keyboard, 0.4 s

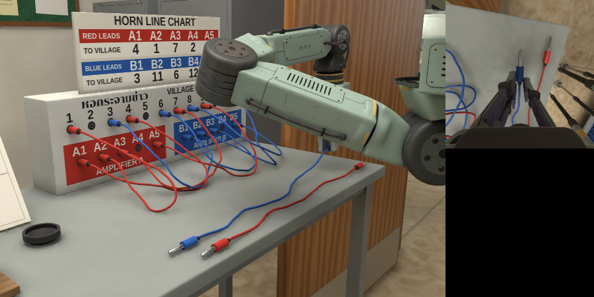R 256 259 1053, 5 100 3, 84 -2 -54, 12. Base. Camera 324, 0 25 97, 100 1 0

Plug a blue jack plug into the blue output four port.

> a43 r36 w27 k1 q16 l4 x12
